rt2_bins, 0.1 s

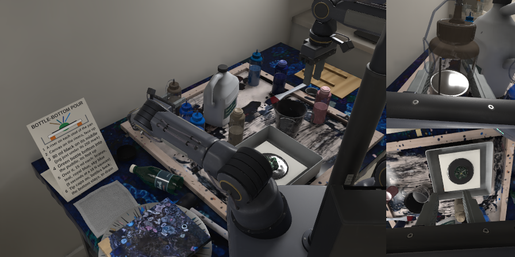R 375 -20 1221, 0 0 -100, -64 77 0, 37. L 692 409 921, 78 -61 -9, -62 -79 0, 54. Base. Camera -615 325 1854, 76 1 -64, 1 -100 0

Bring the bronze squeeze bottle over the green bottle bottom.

0 128 128 128 128 128 128 170 128 128 142 128 128 128 143 128 128 128
